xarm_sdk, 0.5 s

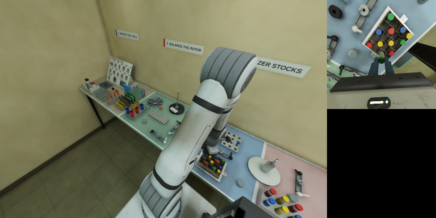R 22 -359 890, 0 0 -100, -73 69 0, 17. Base. Camera -23 86 1581, 48 -57 -67, -76 -64 0
arm.set_servo_cartesian([21.5, -359.2, 889.9, -179.8, 0.0, -133.5])
arm.set_gripper_position(131)
base.move(0.0, 0.0, 0.0)

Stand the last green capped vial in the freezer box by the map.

arm.set_servo_cartesian([21.2, -361.0, 847.2, -179.8, 0.0, -134.0])
arm.set_gripper_position(88)
